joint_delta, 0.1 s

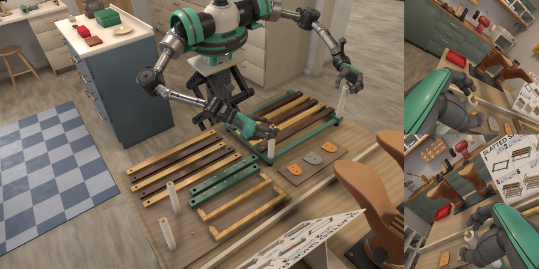R joints 46 60 -46 94 83 -18 60, 636 -213 200, 33 87 -37, 93 -36 -2, 42, tips 16 19 124, 24 76 125, 6 75 125, -10 40 66, -22 39 60. L joints 60 62 -67 92 128 -7 23, 637 189 198, 29 -91 -30, -95 -31 0, 42, tips 15 -19 125, 24 -76 125, 6 -76 125, -10 -40 66, -21 -39 60. Torso joints 246. Base. Camera 1184 -773 839, -68 34 -65, 53 84 -11

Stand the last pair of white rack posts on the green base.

R580499479503436359513499t500500499m500500500r500500500l500500500 L669507374482325380656501t500500500i500499500r500500500l501500499 B500500500
